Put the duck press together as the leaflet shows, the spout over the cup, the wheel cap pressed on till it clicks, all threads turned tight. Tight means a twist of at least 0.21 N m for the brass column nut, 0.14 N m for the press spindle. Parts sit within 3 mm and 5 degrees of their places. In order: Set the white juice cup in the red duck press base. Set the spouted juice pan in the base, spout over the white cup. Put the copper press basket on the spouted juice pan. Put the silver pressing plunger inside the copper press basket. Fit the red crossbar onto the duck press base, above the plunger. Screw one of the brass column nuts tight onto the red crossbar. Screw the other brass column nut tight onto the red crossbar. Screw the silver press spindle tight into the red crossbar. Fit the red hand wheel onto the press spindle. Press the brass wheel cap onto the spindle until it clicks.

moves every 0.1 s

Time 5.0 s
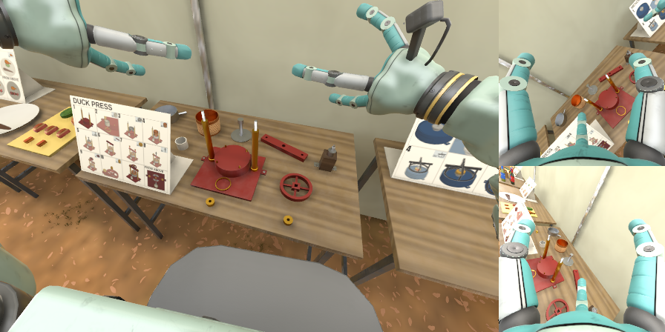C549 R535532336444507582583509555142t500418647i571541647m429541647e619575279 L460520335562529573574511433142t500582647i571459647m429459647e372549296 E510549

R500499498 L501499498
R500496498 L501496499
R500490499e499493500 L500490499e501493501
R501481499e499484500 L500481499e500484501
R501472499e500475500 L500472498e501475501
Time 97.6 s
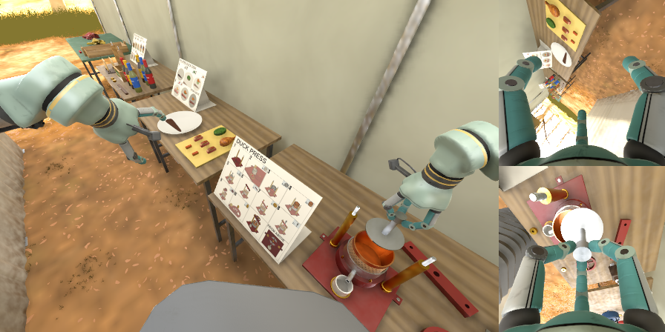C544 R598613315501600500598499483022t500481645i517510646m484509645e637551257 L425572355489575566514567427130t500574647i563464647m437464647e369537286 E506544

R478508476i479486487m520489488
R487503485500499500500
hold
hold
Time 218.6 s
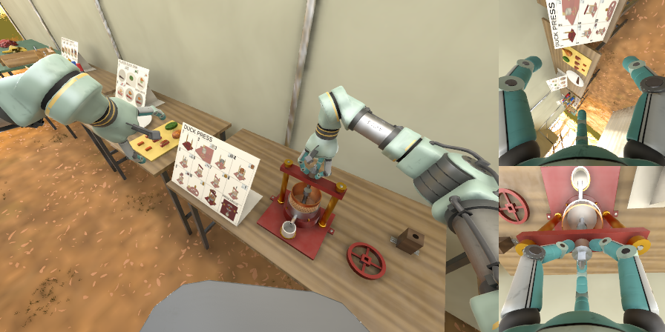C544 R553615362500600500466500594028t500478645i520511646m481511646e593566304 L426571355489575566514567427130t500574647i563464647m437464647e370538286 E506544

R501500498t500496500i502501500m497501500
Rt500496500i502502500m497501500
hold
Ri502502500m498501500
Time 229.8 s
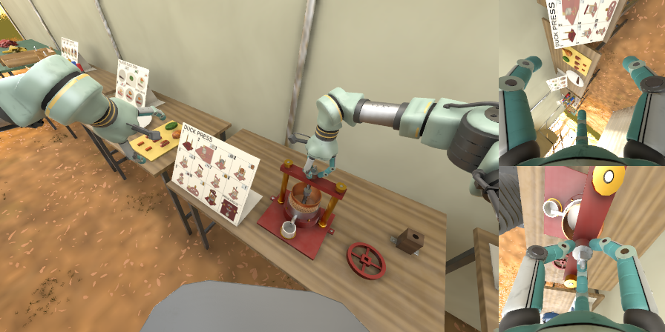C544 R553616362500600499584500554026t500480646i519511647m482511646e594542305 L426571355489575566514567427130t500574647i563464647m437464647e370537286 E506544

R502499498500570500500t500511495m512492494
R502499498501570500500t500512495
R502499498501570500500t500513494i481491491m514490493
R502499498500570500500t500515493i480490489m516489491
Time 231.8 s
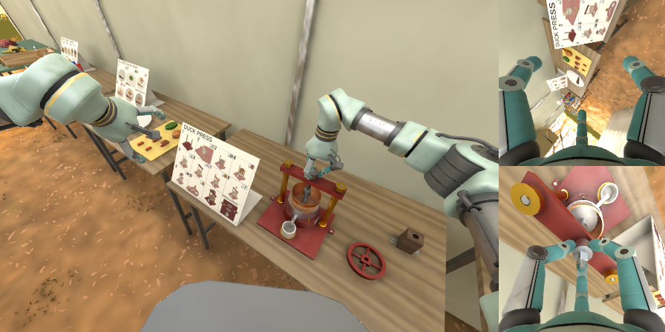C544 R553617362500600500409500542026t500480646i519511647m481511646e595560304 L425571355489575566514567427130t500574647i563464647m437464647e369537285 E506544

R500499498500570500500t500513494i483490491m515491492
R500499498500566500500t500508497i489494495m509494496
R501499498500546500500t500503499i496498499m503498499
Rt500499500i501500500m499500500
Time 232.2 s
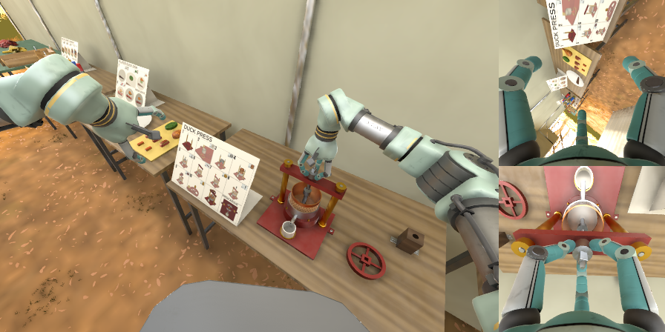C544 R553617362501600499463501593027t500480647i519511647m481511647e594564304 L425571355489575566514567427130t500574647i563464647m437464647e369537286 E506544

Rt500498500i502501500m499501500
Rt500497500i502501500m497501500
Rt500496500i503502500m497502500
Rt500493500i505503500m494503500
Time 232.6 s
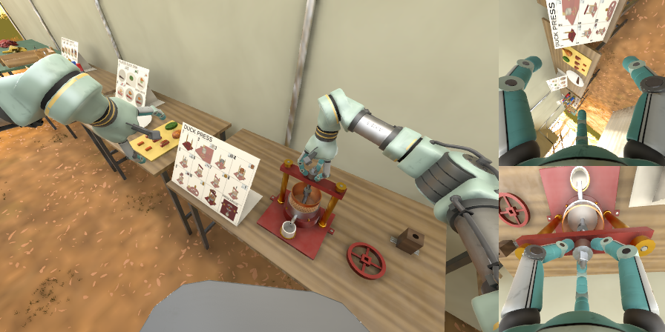C544 R554617362501600499468501595033t500477647i522512647m478513647e594565304 L426571355489575566514567427130t500574647i563464647m437464647e370537286 E506544

Rm496502500
Ri502501500m498501500
R500498499500496500500
R500498499500477500500
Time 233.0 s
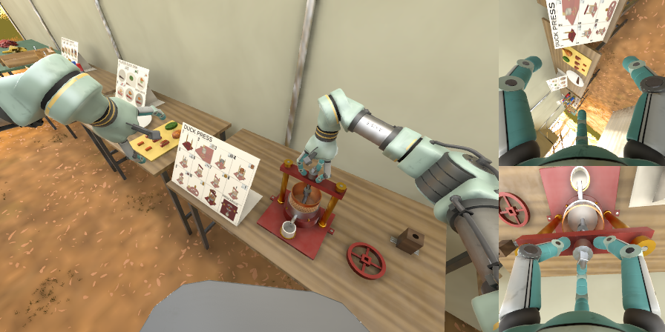C544 R554617362501600499468501595042t500471647i525514647m475514647e594565304 L426571355489575566514567427130t500574647i563464647m437464647e370537286 E506544

R500498499500455500500i500500499
R501499498500438501500
R501499498500432501500
R501499498500430501500
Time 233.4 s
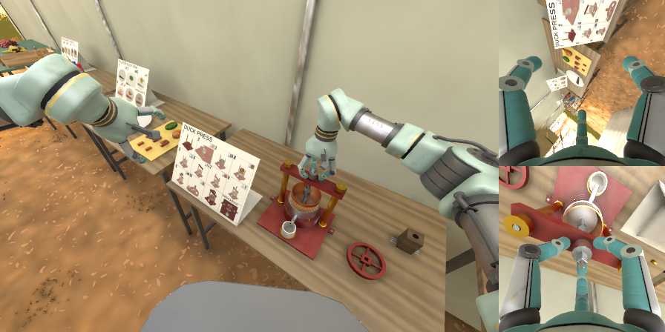C544 R553617362500600499419501559042t500471647i525514646m475514647e595561305 L426571355489575566514567427130t500574647i563464647m437464647e370537286 E506544

R501498499501430500500
R501498498500430500500
R501498498500430500500
R501499498500430500500e498491502
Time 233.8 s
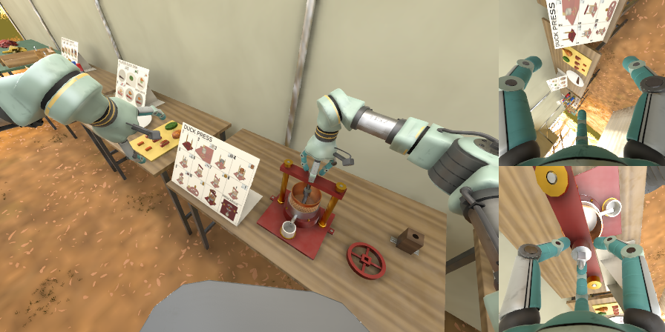C544 R553617362501600500402501480042t500471647i525514646m475514647e595556305 L426571355489575566514567427130t500574647i563464647m437464647e370537286 E506544

R501499499500430500500
R501499499500430500500
R501498499500430500500
R501498498500431501500
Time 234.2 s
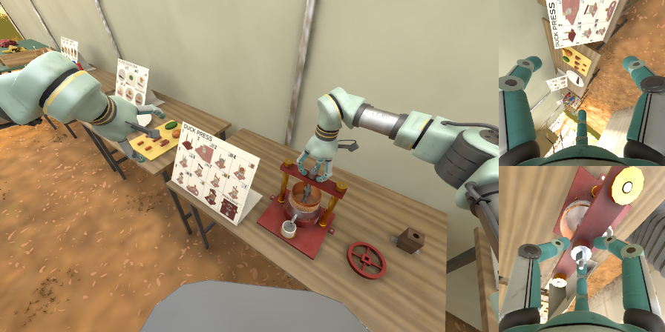C544 R554616362500600500448500414042t500471647i525514646m475514647e595552305 L425570355489575566514567427130t500574647i563464647m437464647e370537286 E506544

R501499498500431501500
R501499498500430500500
R501499499500430500500
R500498499500430500500
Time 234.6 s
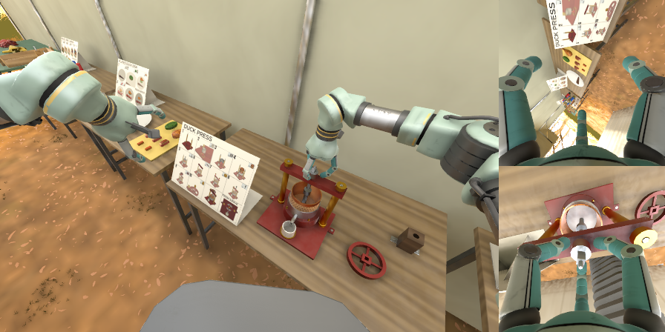C544 R553616362500600500528500404042t500471647i525514646m475514647e595548305 L426570355489575566514567427130t500574647i563464647m437464647e370537286 E506544

R500499499500430500500
R501498498500430500500
R501499498500430500500
R501498498500430501500
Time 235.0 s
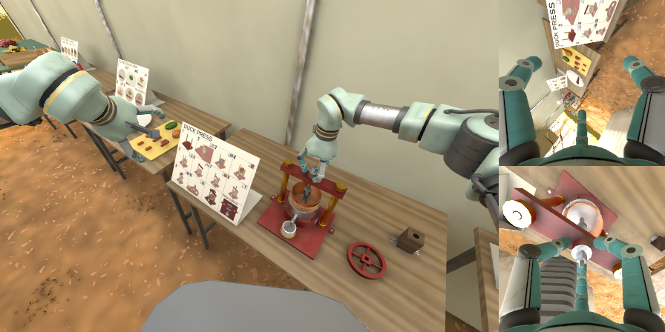C544 R554616362500600500590500456042t500471647i525514646m475514647e594545305 L426570355489575566514567427130t500574647i563464647m437464647e370537286 E506544

R501499498500430501500
R501499498500430500500
R501499499500430500500
R500498499500430500500
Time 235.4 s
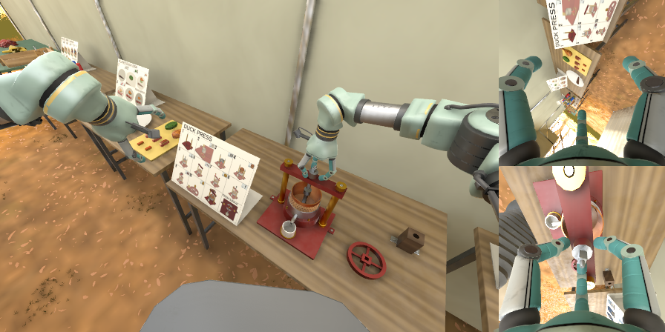C544 R553616362500600500593500536042t500471647i525514646m475514647e594542305 L426570355489575566514567427130t500574647i563464647m437464647e370537286 E506544

R501499499500430500500
R501499498500430500500
R501499498500434500500t500505500i497498500m504498500
R501498498500453500500t500511500i490495500m510495500
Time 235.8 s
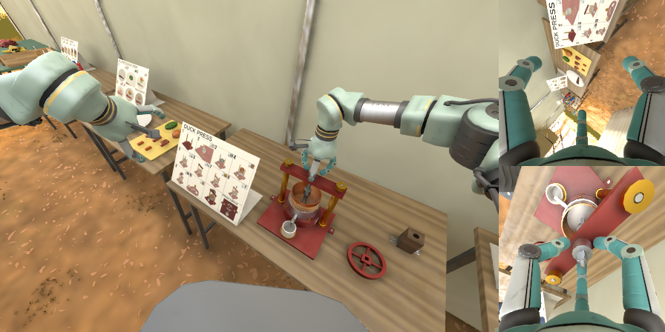C544 R554616362500600500537500593041t500472647i525514646m475514647e593540305 L426570355489575566514567427130t500574647i563464647m437464647e370537286 E506544

Rt500505499i495497499m506497498
R501499499500494500500t500503500i498499500m503498500
R501499499500504500500t500503499i497498499m504498499
R501499498500524501500t500510497i489493496m511493496
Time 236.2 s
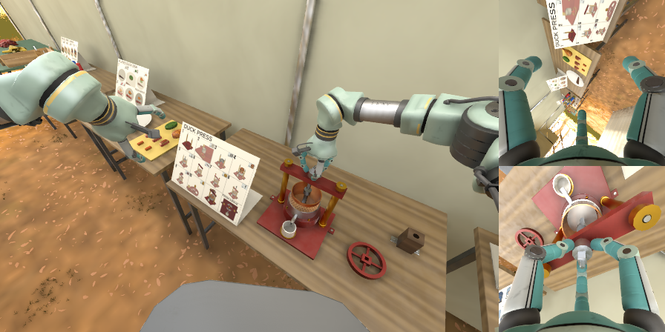C544 R553616362501600500518500598030t500478647i521512647m480511647e593539305 L426570355489575566514567427130t500574647i563464647m437464647e370537286 E506544

R501499498500546501500t500512495i485491493m515491492
R501499498500563500500i486492493e501512501
R501499498500569500500m513491493
R501499498500570500500i486493493
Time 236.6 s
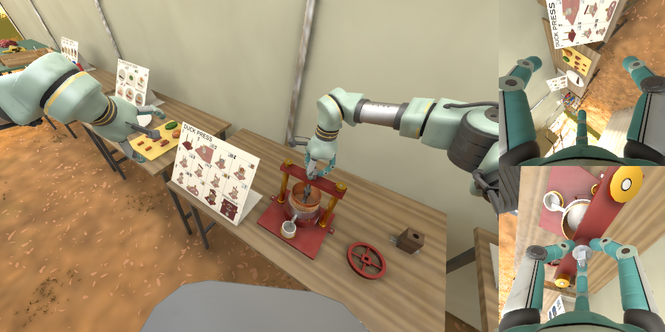C544 R553617362500600499572501570026t500479646i520511646m483511646e594543305 L426571355489575566514567427130t500574647i563464647m437464647e370537286 E506544

R501499498500570500500t500512494i484492492m514490492
R501499498500570500500t500511496i486494494m512492494
R501499498500570500500t500513495i484493493m514491493
R501499498500570500500t500512495i485493493m513491493
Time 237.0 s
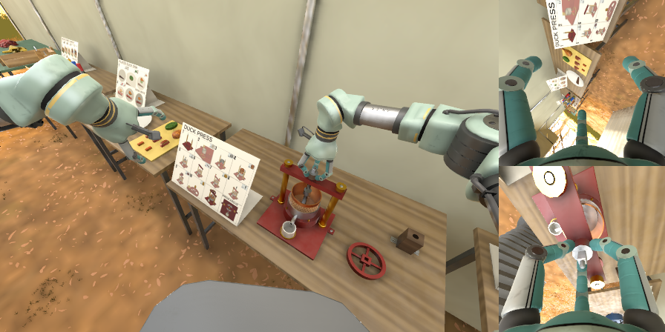C544 R553617362499600500600501495026t500479647i520511646m482511646e595545305 L426571355489575566514567427130t500574647i563464647m437464647e370537285 E506544

R502499498500570500500
R502499498500570500500
R502499498500570500500t500513494i483492492m515490492
R502499498500570499500t500515493i481491491m517489491
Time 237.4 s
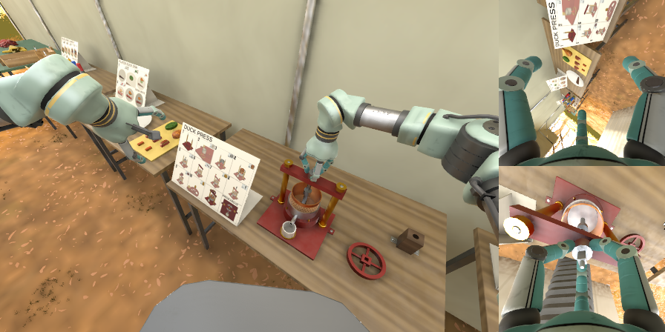C544 R553617362499600500564501423026t500479647i519511646m482510646e595548305 L426571355489575566514567427130t500574647i563464647m437464647e370537285 E506544

R502499498500570500500t500516493i481491490m518489490
R501499498500570500500
R501499497500571500500
R501499497500571500500
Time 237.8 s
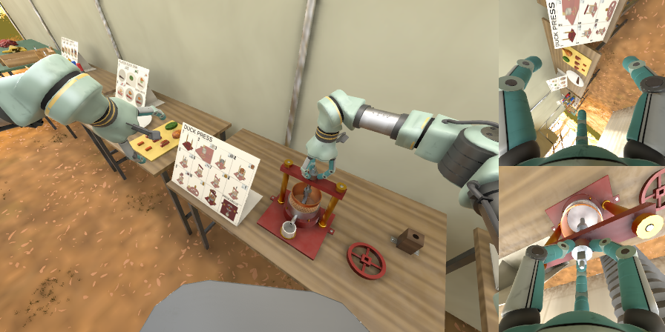C544 R553617362500600501486501401026t500479647i518511646m482510646e596551304 L426571355489575566514567427130t500574647i563464647m437464647e370537285 E506544

R501499497500570500500
R501499497500570500500
R501499497499570500500
R501499497499570500500
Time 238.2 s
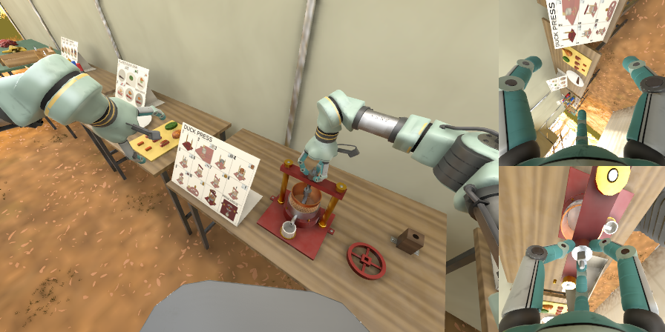C544 R553617362500600501418501443026t500479647i519511646m482510646e596554304 L426571355489575566514567427130t500574647i563464647m437464647e370537285 E506544

R501498497500570500500e495517501
R501498497500570500500
R500498497500571500500i479496491m515483490
R500498497500571501500i478498491m513479490
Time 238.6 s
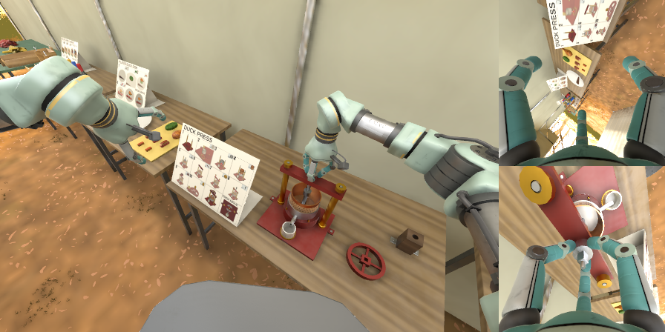C544 R554618362501600500402501522026t500481646i521505645m486517646e595560304 L426572355489575566514567427130t500574647i563464647m437464647e369537285 E506544

R500498498500567500500i478501491m512476489
R500498499500548500500i478506492m510473489
Rt500515493i481508494m508470489
Ri483509495
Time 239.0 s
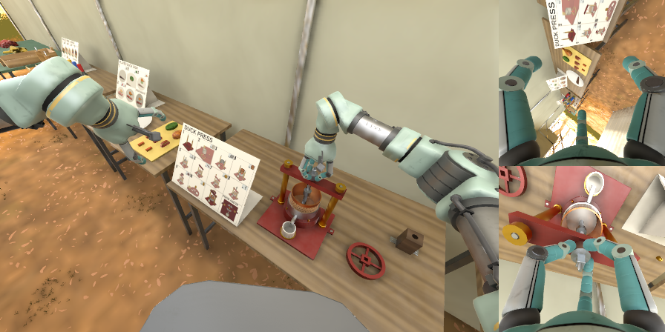C544 R553618362501600499432501574023t500480646i515503644m488520646e594564305 L426572355489575566514567427130t500574647i563464647m437464647e370537286 E506544

Ri485509495
Ri487504495
R505498500501501500500t500512494i492499496m508479492
Rt500505498i499496499m503495498
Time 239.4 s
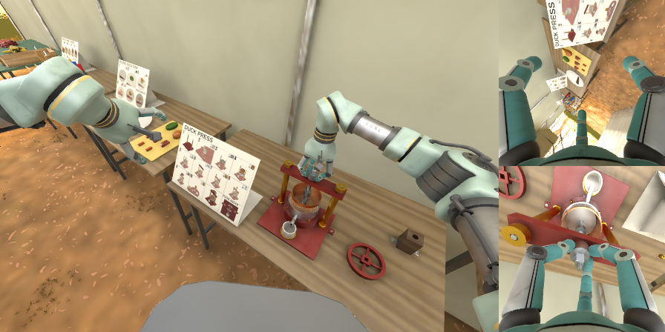C544 R553618362500600499434501575024t500479647i510514644m489519646e594564304 L426572355489575566514567427130t500574647i563464647m437464647e370537286 E506544

Rt500499500i503495500m499501500
Rt500498500i503498500m497501500
Rt500497500i504498500m495501500
Rt500497500i504498500m495501500
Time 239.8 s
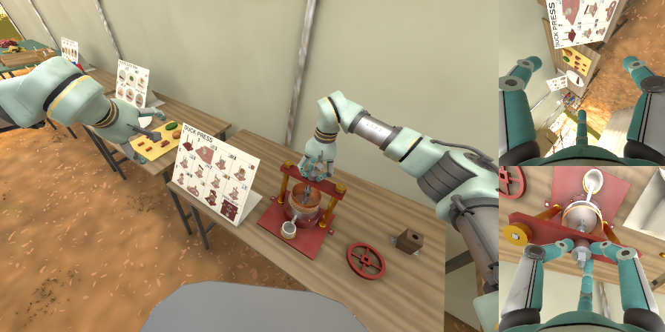C544 R553618362500600500434500575030t500476647i516514645m487521646e595564304 L426572355489575566514567427130t500574647i563464647m437464647e370537286 E506544

Rt500494500i508500501m490498501
Ri509500501m491496501
Rt500497500i509501501m493495501
Ri504501501m496496501
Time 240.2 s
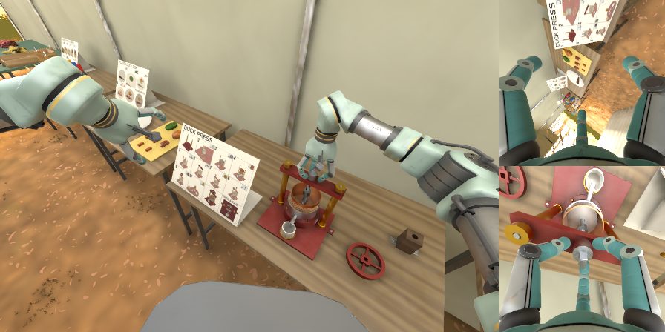C544 R553618362501600500434500575041t500471647i525514646m477517646e594564304 L425572355489575566514567427130t500574647i563464647m437464647e369537286 E506544

R501499499i500501500m498498500
Ri499500500m499499500
hold
Rm499499500
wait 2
R501489498
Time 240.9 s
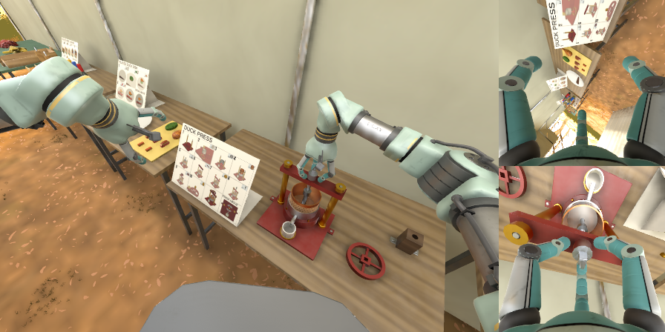C544 R553618362501600500434500575042t500471647i526515646m475514647e594564304 L426572355489575566514567427130t500574647i563464647m437464647e369537286 E506544

R501477498
R501460498
R502450498t500496500i503502500m497502500
R512446496504497499500t500488500i510506500m489506500
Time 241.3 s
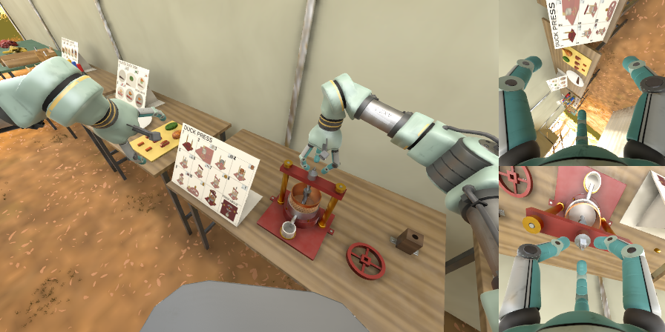C544 R554605362501600500434500575046t500469647i527515646m473515647e595557305 L426572355489575566514567427130t500574647i563464647m437464647e369537286 E506544

R524449494508494498500t500480500i517510500m483510500
R538457490512490497500t500475500i522513500m478513500
R546464489515488496500t500474500i524514500m476514500
R549470488515487495500t500472499i525514499m475514499
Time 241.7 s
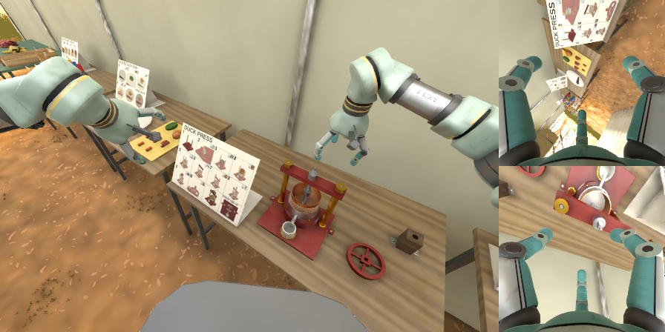C544 R566591360504599515426493566104t500439648i552530647m448530648e606548298 L426572355489575566514567427130t500574647i563464647m437464647e370537286 E506544

R546474489515487495500t500476499i522513499m478513499
R537478491512490495500t500485499
R528484493509492496500
R515490496t500498500i502501500
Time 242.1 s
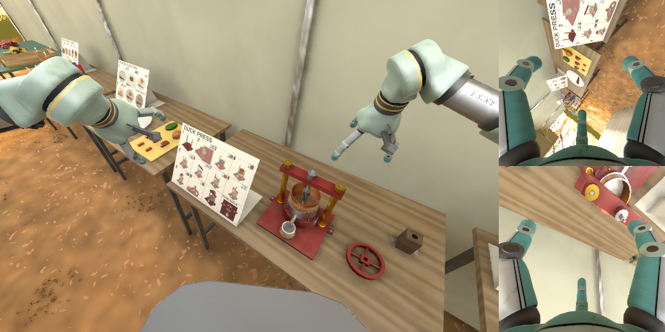C544 R578584357506595529418489556142t500420646i570540646m430540646e617546288 L425572355489575566514567427130t500574647i563464647m437464647e369537286 E506544

R507495498502498499500
hold
hold
hold
R500498498
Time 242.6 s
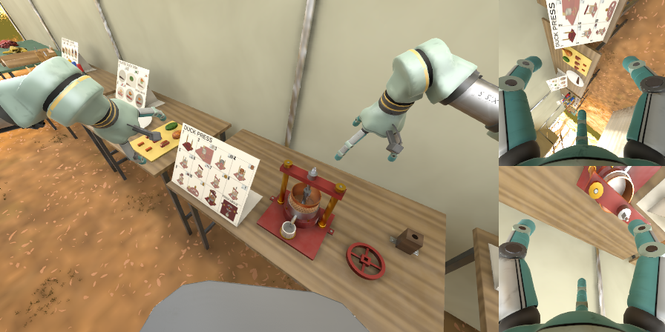C544 R579584357507595530417489555142t500419647i570540646m430540646e619545287 L426572355489575566514567427130t500574647i563464647m437464647e369537286 E506544

B502504494
B505512484
B509522471
B513531460
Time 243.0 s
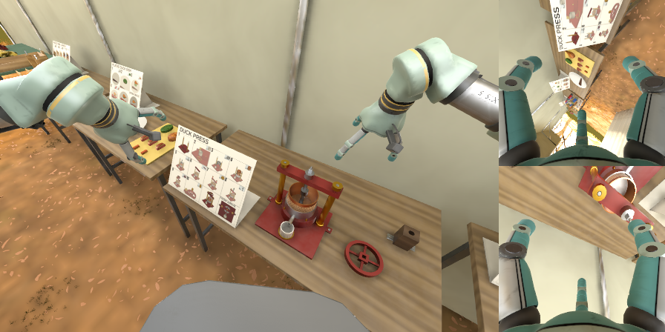C544 R579583358506595530417488555142t500419647i570540646m430540646e617545288 L425571356489574566514567427130t500574647i563464647m437464647e367538287 E506544

B517539449
B520547439
B523553431
B526557425
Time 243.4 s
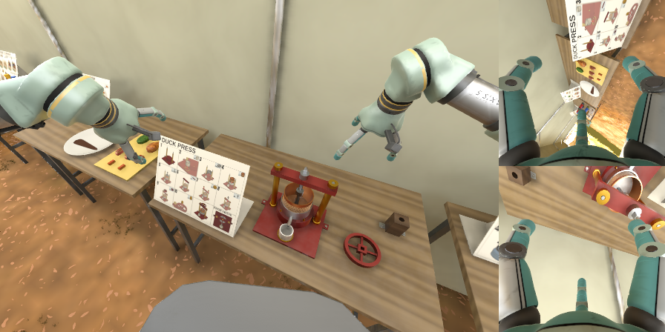C544 R579583358507595530417489555142t500419647i570540646m430540646e618545288 L425572356489575566514567427130t500574647i563464647m437464647e369538286 E506544

B529560420
B530562416
B530563415
B530563416
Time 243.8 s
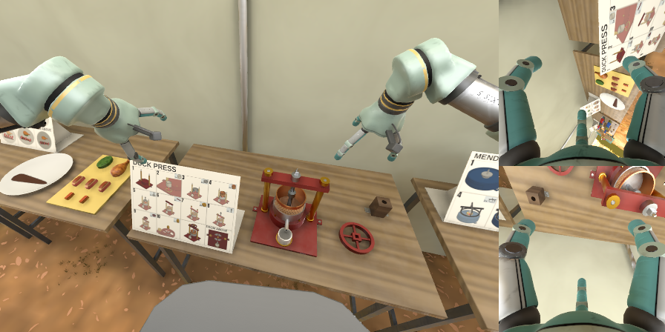C544 R579583358507595530417489555142t500419647i570540646m430540646e619545287 L426572356489575566514567427130t500574647i563464647m437464647e370538287 E506544

B529561418
B527558423
B524553429
B521547437
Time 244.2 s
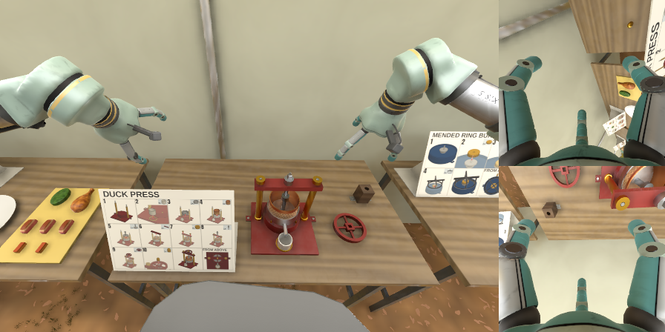C544 R580583357507595530417489555142t500419647i570540646m430540646e620545287 L426572355489575566514566427130t500574647i563464647m437464647e371537286 E506544

B518540446
B514533456
B510525468
B506516480
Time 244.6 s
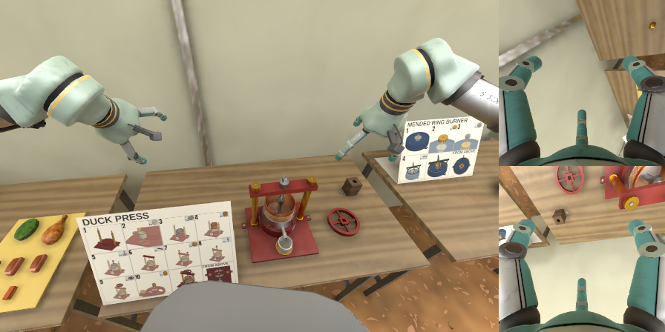C545 R580583357507595530417489555142t500419647i570540646m430540646e620545286 L426572355489575566514566427130t500574647i563464647m437464647e371537285 E506544

B503506492
hold
hold
hold
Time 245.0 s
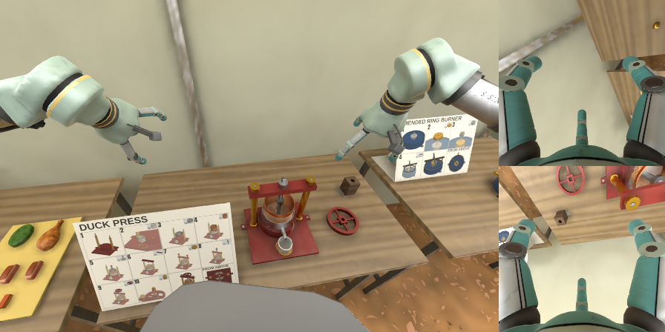C544 R580583357507595530417488555142t500419647i570540646m430540646e619545286 L426571355489575566514567427130t500574647i563464647m437464647e370537286 E506544

hold
hold
hold
hold
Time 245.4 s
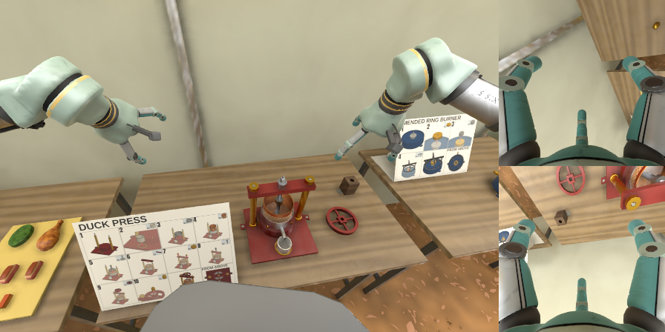C544 R579583357507595530417489555142t500419647i570540646m430540646e619545287 L425572355489575566514566427130t500574647i563464647m437464647e369537286 E506544

hold
hold
hold
hold
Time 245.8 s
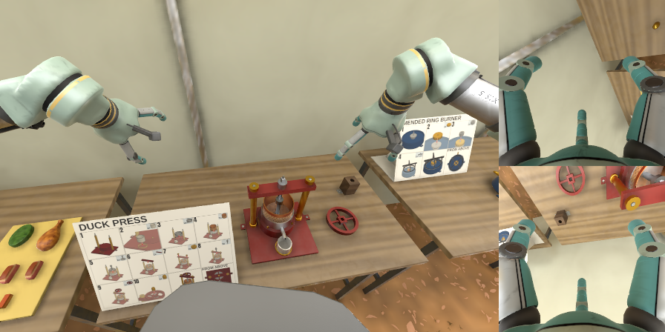C544 R579583357507595530417489555142t500419647i570540646m430540646e619545287 L425572355489575566514567427130t500574647i563464647m437464647e369537286 E506544

R501500499
R504508498503501499500
R509519496507502498500
R515534493511503497500
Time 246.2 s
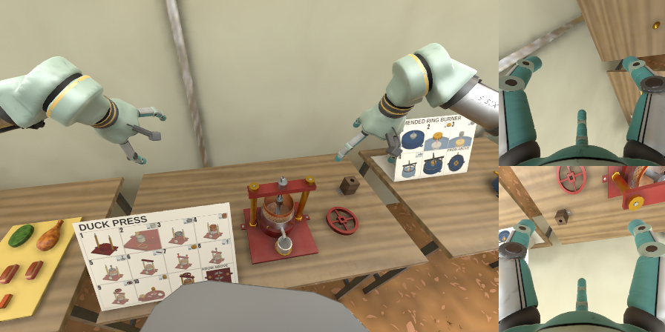C544 R581586357508594532418488555142t500419647i570540646m430540646e620547285 L426572355489575566514567427130t500574647i563464647m437464647e370537286 E506544

R520546492513503497500
R522555492512504498500
R521560493509504499500
R518562494504504501500
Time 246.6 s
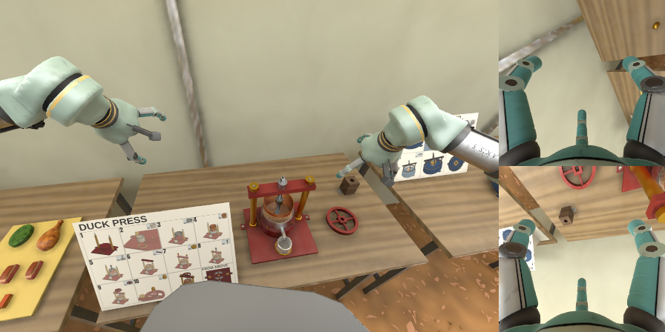C544 R587603356512589545420482557142t500419647i570540646m430540646e626561277 L425572355489575566514567427130t500574647i563464647m437464647e369537286 E506544

R515563495499504502500
R512564497493504504500
R509564498488504505500
R506564499485504506500
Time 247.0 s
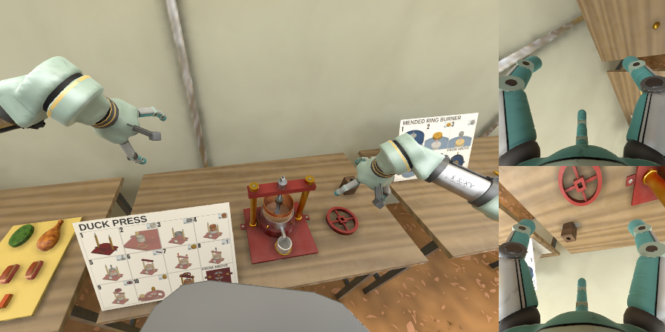C544 R592626355511591539423483562142t500419647i570540646m430540646e626572274 L425572355489575566514567427130t500574647i563464647m437464647e369537286 E506544

R506564499483505506500e481523515
R505565499482504506500
R506564499482504506500
R505561499483504505500
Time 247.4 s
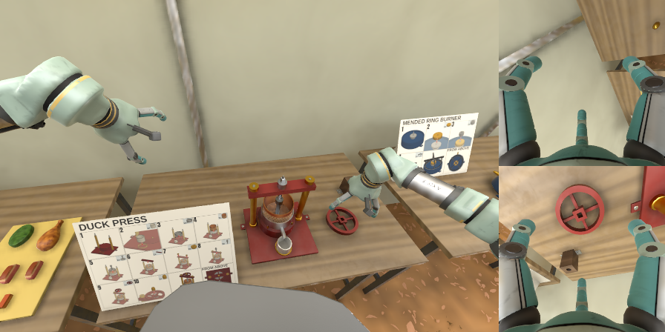C544 R594649354505598518427491568142t500419647i570540646m430540646e619580279 L426572355489575566514567427130t500574647i563464647m437464647e369537286 E506544

R505556499485504505500
R504545499488504504500
R503533498491503503500
R502518499495502501500
